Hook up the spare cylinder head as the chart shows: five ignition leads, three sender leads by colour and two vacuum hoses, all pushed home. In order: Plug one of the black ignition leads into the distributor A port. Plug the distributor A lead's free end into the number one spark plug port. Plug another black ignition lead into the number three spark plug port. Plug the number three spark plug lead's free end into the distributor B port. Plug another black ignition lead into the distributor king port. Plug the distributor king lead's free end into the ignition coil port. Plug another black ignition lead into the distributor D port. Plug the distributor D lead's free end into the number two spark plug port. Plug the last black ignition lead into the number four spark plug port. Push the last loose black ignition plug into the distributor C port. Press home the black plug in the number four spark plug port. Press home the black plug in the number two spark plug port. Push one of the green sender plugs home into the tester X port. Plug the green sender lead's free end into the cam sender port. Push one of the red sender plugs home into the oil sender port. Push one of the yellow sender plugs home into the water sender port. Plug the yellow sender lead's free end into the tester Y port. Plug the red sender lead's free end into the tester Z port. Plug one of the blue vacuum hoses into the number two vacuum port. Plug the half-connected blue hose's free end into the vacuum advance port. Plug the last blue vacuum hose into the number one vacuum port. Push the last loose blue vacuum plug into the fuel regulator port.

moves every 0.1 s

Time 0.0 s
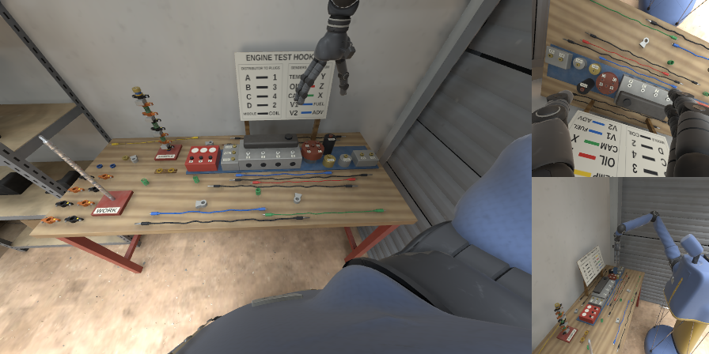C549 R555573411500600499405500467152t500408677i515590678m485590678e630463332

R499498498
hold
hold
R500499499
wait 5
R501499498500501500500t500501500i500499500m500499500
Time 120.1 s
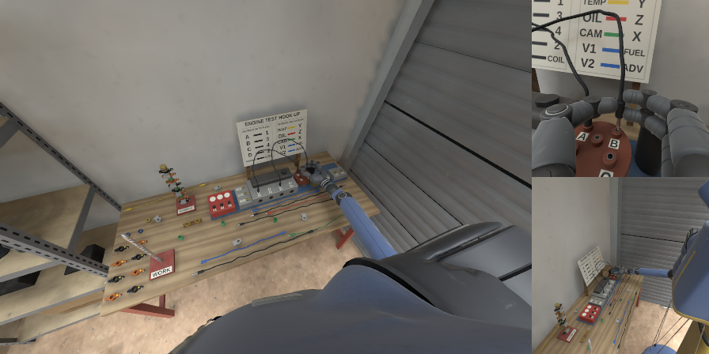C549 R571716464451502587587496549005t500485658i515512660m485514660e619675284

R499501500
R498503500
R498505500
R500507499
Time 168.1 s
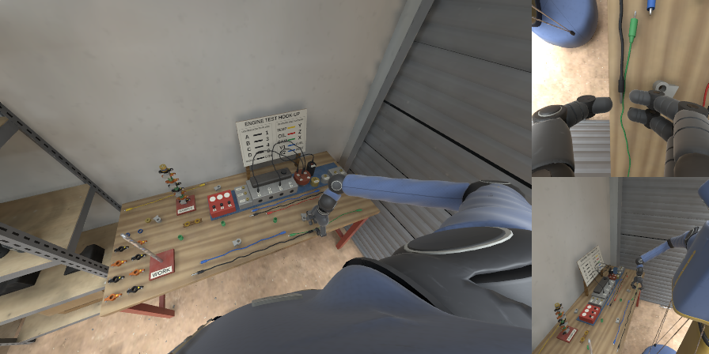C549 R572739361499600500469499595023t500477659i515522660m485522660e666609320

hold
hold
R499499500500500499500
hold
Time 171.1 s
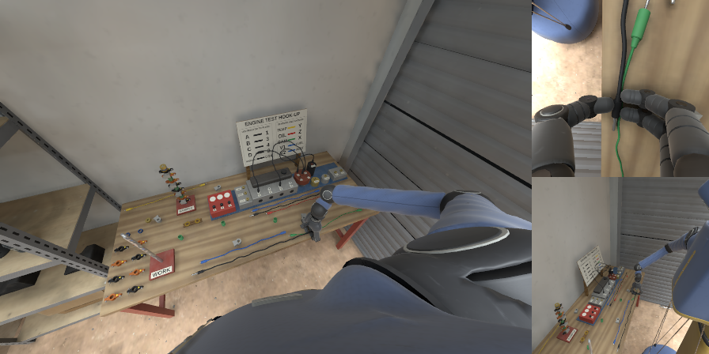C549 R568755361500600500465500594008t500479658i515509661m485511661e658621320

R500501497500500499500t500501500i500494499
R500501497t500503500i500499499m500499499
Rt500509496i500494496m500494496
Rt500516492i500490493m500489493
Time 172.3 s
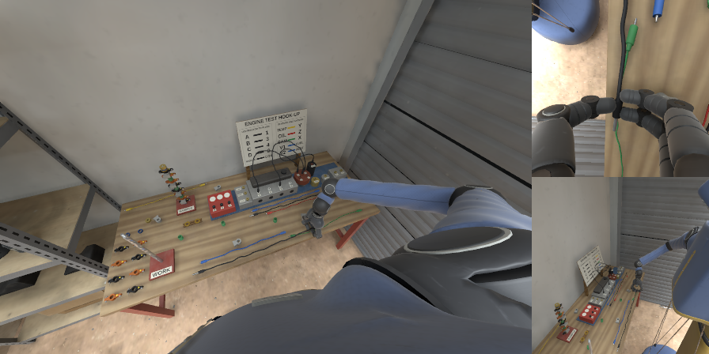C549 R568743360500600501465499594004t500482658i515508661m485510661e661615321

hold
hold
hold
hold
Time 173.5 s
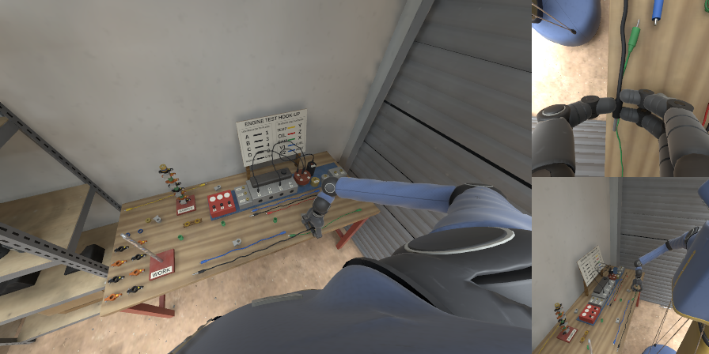C549 R567743360499600499465500594004t500482658i515508661m485510661e662613322

R493437501494500516500
R491438500493499518500
R491437501493499519500
R490437502492500519500
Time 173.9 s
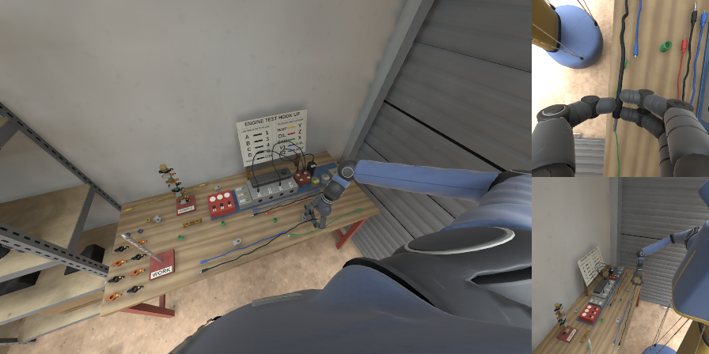C549 R563714361474596491465499594004t500482658i515508661m485510661e673594318

R490437501492500519500
R490437501492499520500
R490437500492499520500
R490437501492499520500
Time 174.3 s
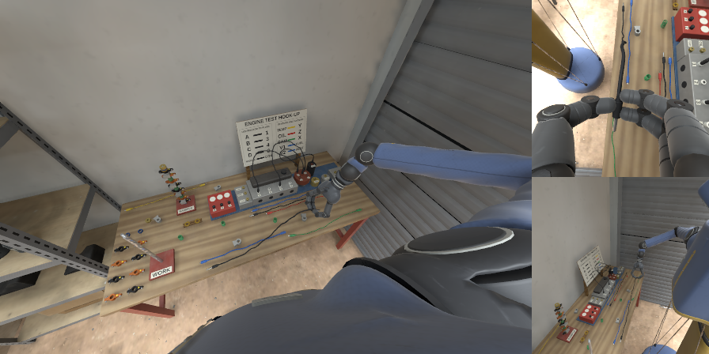C549 R558689361450585481464500593004t500482658i515508661m485510661e680577313

R490438501493500520500
R490438501493500520500
R489439503493501520500
R487440507493502520500
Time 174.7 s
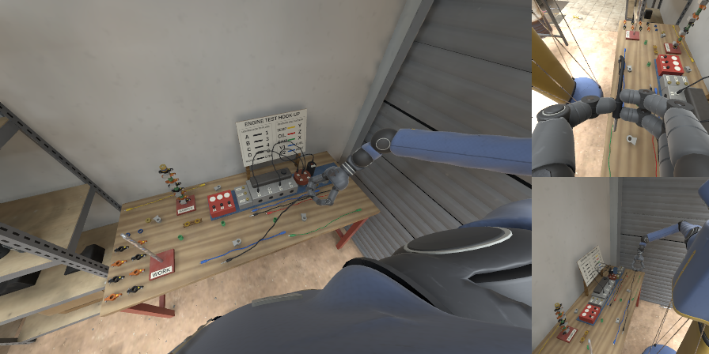C549 R554663362430567474465500594004t500482658i515508661m485510661e684563308

R483446518494506518500
R478455529495511516500
R475470540497516513500
R474483548499520509500
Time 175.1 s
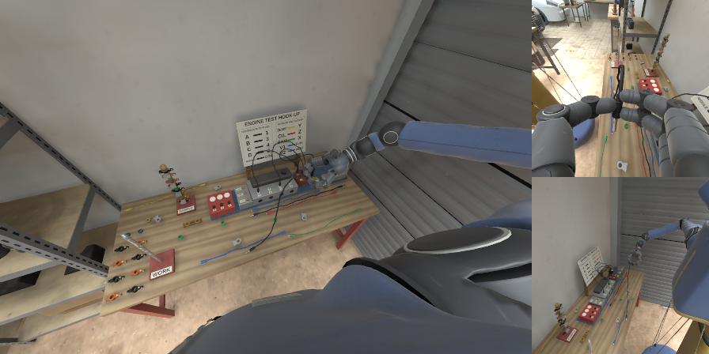C549 R545645374415549481479500598004t500482658i515508661m485510661e685559307

R473493552500523505500
R473498553500524503500
R473501554501525502500e492525512
R473502554501525502500
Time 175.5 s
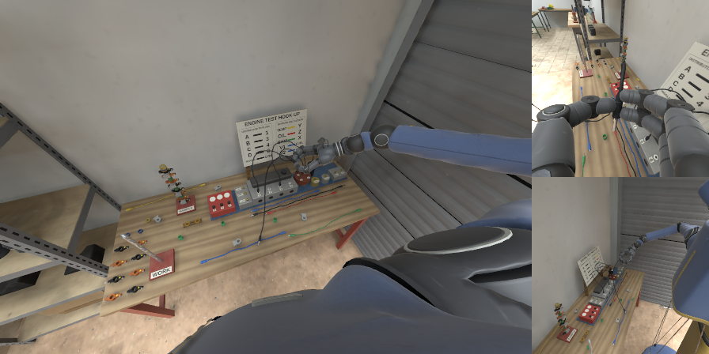C549 R536643394411545505506500600004t500482658i515508661m485510661e682568311

R473502555501525501500
R475505553501525501500
R482511549501526501500
R492520541502528502500
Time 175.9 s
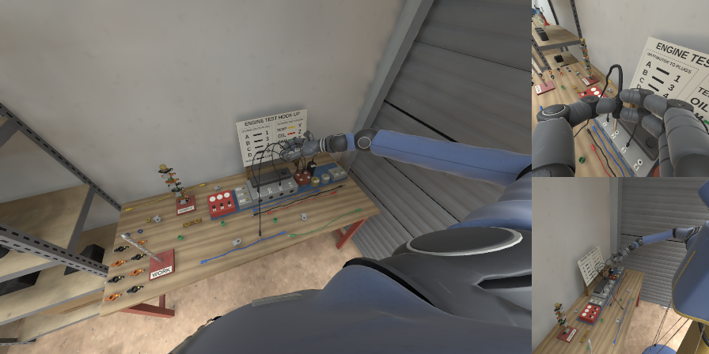C549 R525647420419544538542501591004t500482658i515508661m485510661e676584317

R508531527504527504500e495524496
R523540512506525506500e501519487
R532545506508525507500e501527481
R535548505510527508500e495543480
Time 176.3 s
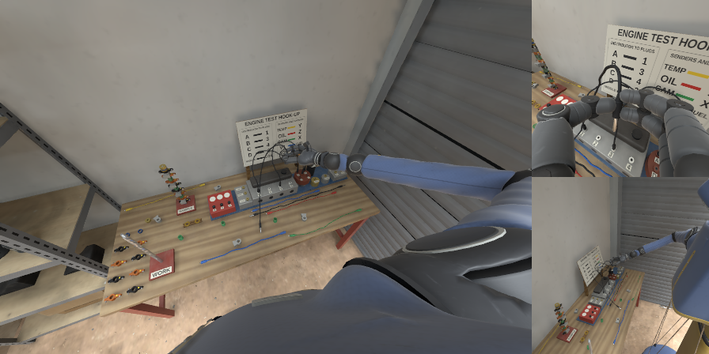C549 R533662430434536566571500570004t500482658i515508661m485510661e675594314

R535549506511527508500
R534549506512527507500
R534549506513527506500
R532547505513526505500
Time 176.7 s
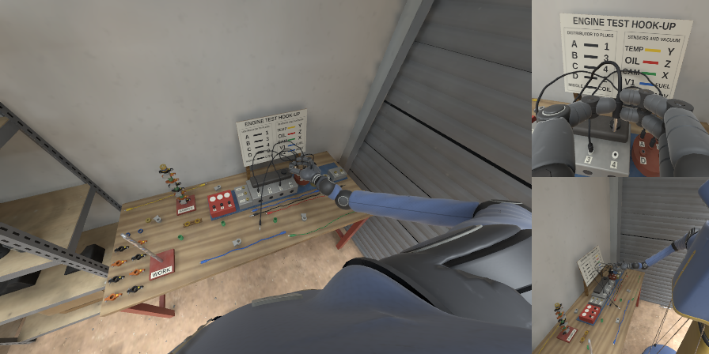C549 R548682434460518590591500541004t500482658i515508661m485510661e667619306

R529546504512524504500e456578477
R525547507511522502500e451571483
R520549512510519500500e447565488
R512543519507513499500e452550497
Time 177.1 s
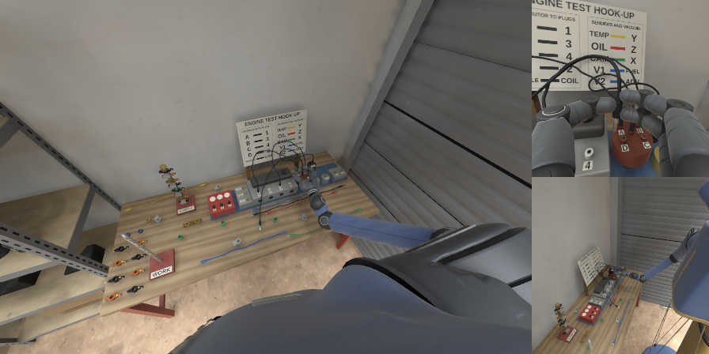C549 R560701439486503599599499514004t500482658i515508661m485510661e650646299

R504531525504507498500e462531506
R500518524501504497500
R498511517500502497500
R498504508
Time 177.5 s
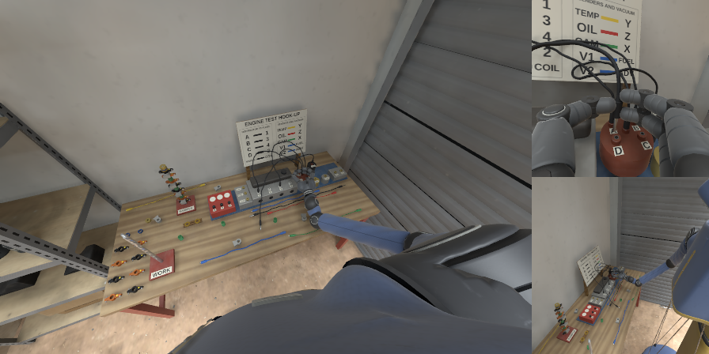C549 R561711448492499600600495508004t500482658i515508661m485510661e638656301

R499500502
hold
hold
hold
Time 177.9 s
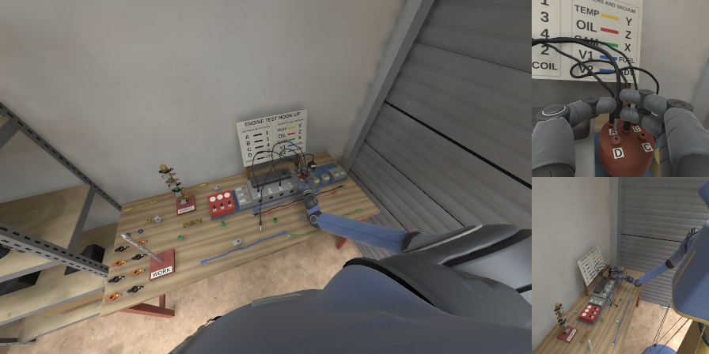C549 R561712449493500600600495507004t500482658i515508661m485510661e638656302

hold
R502506498502500499500
R504512497504500498500
R503510497
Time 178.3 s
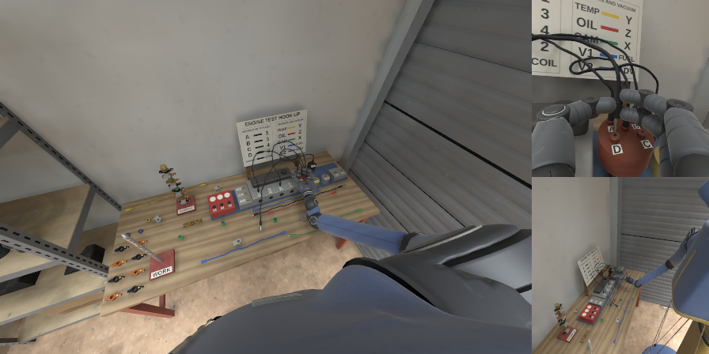C549 R562714449493498600600494507004t500482658i515508661m485510661e636658301

R501503499502500500500
R499502501
R499504501
R499505501
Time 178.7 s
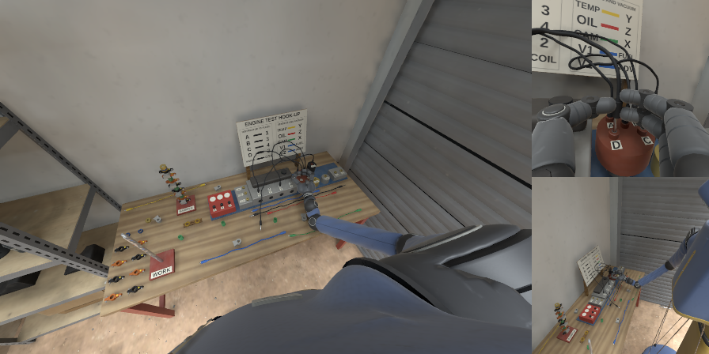C549 R562717449492496600599493507004t500482658i515508661m485510661e634659301

R500506499
R500504498
hold
hold
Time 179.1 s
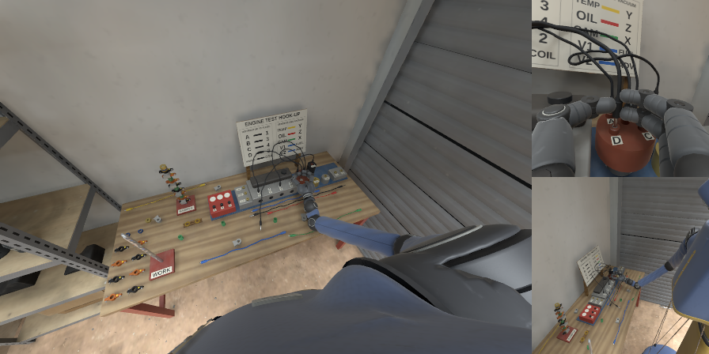C549 R563719449492495600599493507004t500482658i515508661m485510661e632661301

hold
R499501499
R499505499e497501504
R499509498
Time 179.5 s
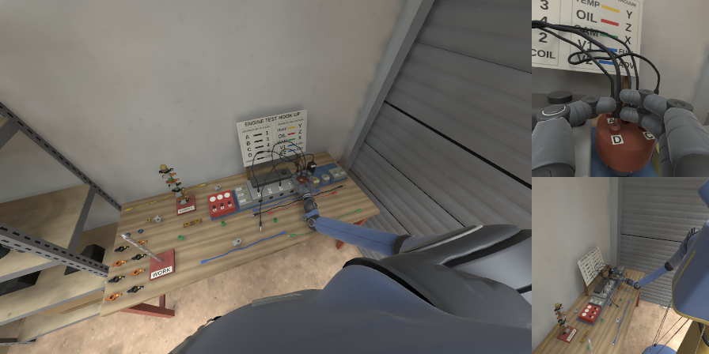C549 R562720449492495600600493507004t500482658i515508661m485510661e632661301

R500512498
R500512498
R500511497
R500511497
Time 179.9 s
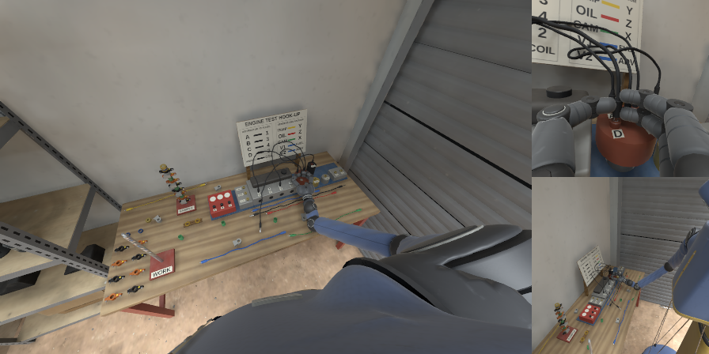C549 R563723450492495600600493507004t500482658i515508661m485510661e630662302

R500510497
hold
hold
R500501497
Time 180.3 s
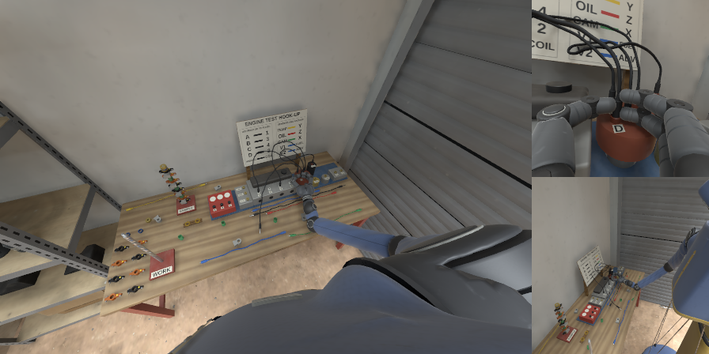C549 R563725450493495600600493507004t500482658i515508661m485510661e629663302

R500498497
hold
hold
hold
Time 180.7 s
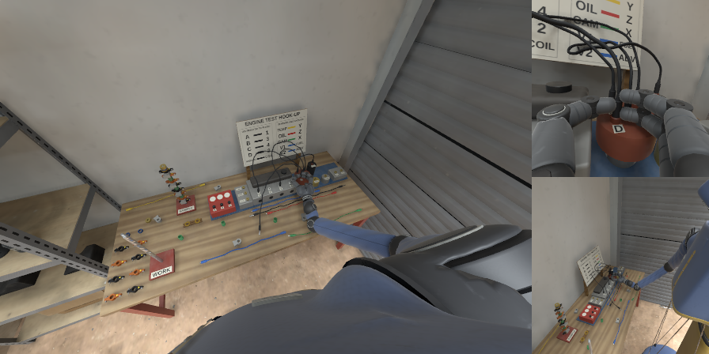C549 R563724449492496600600493507004t500482658i515508661m485510661e629662301

hold
hold
Rt500516492m500486492
Rt500509495i500496495m500495495
Rt500499499i500508498m500506498
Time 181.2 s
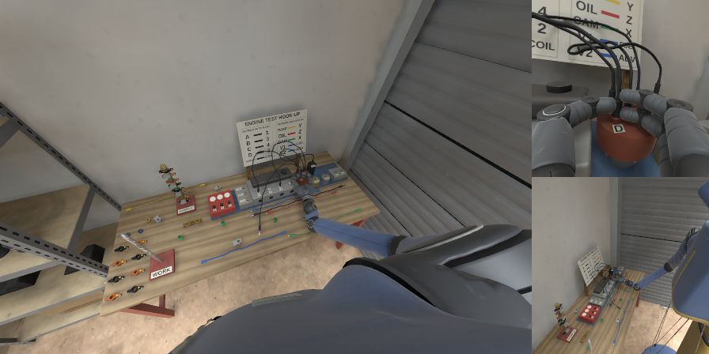C549 R562725449492496600600493507005t500482658i515509660m485510661e629663301

Rt500495500i500512499m500512499
Rt500494500i500514500m500512499
Rt500494502i500509502m500509501
Rt500498501i500504501m500503501
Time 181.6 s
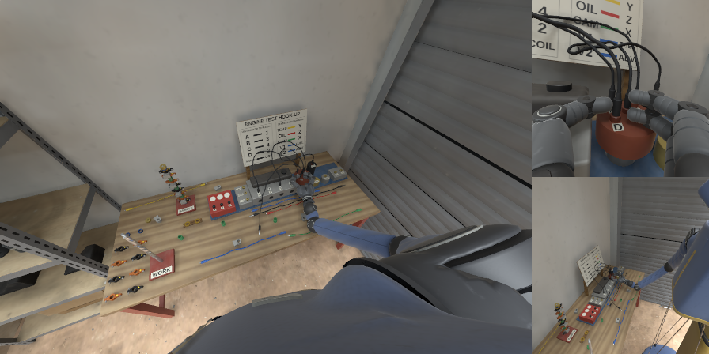C549 R563725449492496600599493507023t500476659i515522660m485522660e629663301

hold
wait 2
R499498496
R500497492
R501494485
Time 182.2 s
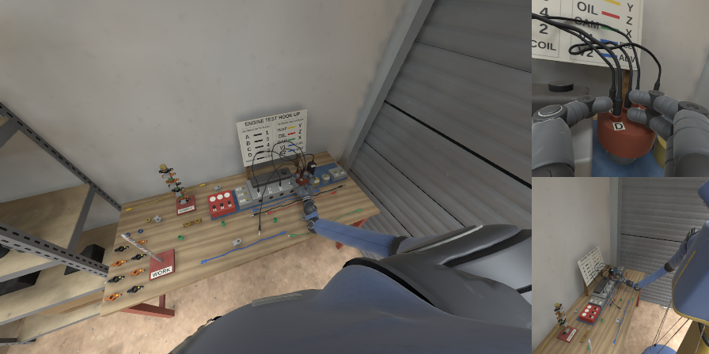C549 R563724448492496600599493507023t500477659i515522660m485522661e630662300

R502488474e517493490
R498484463499500501500e522490485
R488485456496501504500e520492481
R475491453490501505500e516495480
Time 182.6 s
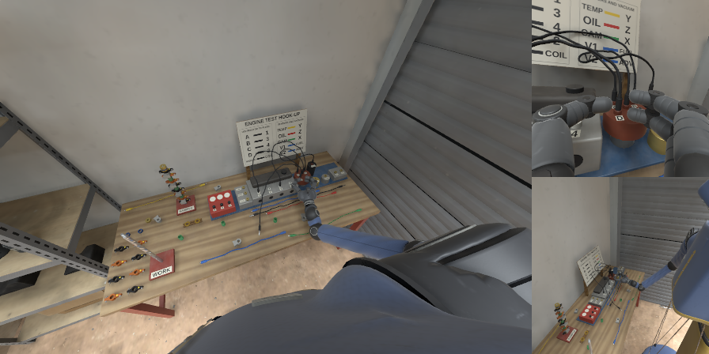C549 R561720434493499600600496507022t500477659i515522660m485522661e638659294

R462501452483502504500e511498484
R455507454478502501500e505500489
R451510454475501499500e499503492
R451508455474501498500e495506495
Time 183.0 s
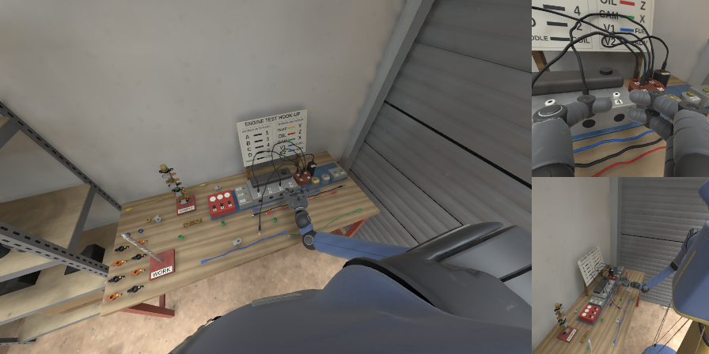C549 R544722415495528596600500505022t500477659i515522660m485522661e640659289

R451508454473501499500e489509498
R451509454472501499500e484512500
R451508454471501499500e478515502
R453508458472501499500e475518500
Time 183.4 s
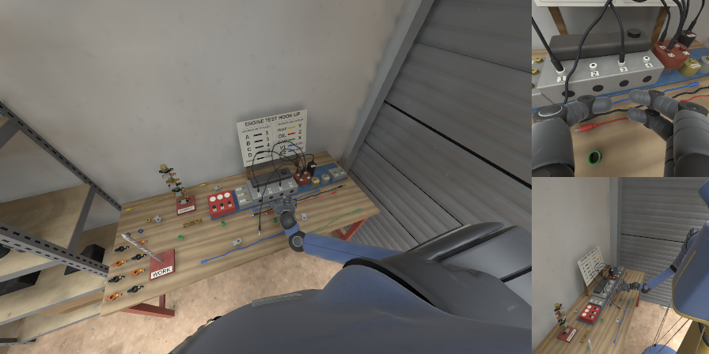C549 R525727396498562578600500503022t500477659i515522660m485522661e633665288

R460506465475501499500e474519493
R467505471479501499500e472522483
R470504473481501500500e463529466
R472505474481501500500e448539448
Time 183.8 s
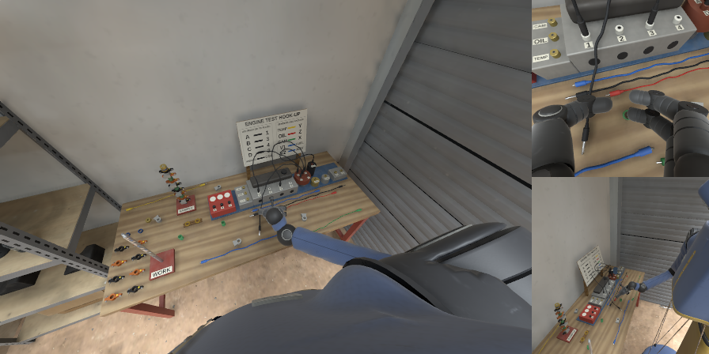C549 R510731382499583556600500502022t500477659i515522660m485522661e622673285

R474505476482501500500
R475505476483501500500
R475506477483501500500
R476508480481501499500e430522477
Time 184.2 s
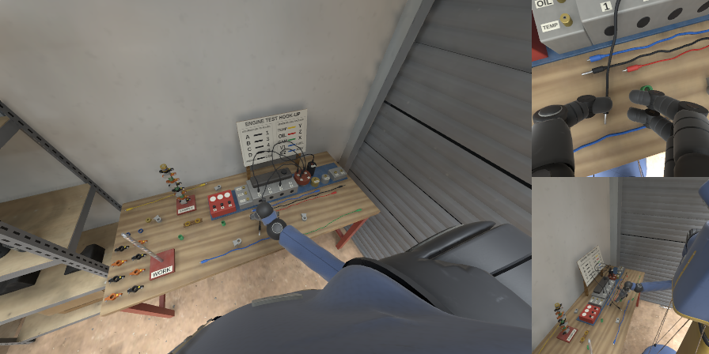C549 R501734372500594533600500501022t500477659i515522660m485522661e596687266

R477510481478501499500e431517492
R479510484479501500500e441511502
R487508491483501500500e455506505
R495505497488501499500e471502506
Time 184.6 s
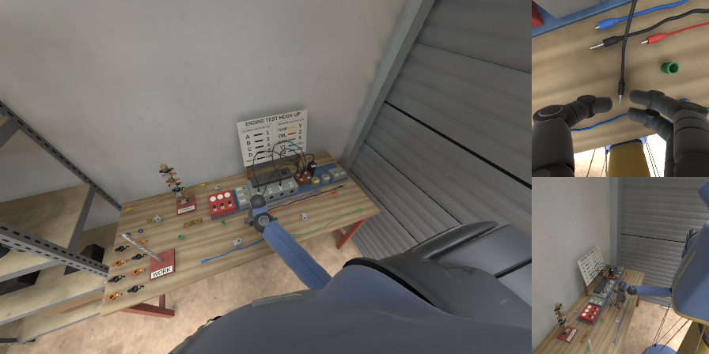C549 R494738365499600505600501500022t500477659i515522660m485522661e572693262

Re486501505
R499500499
hold
hold
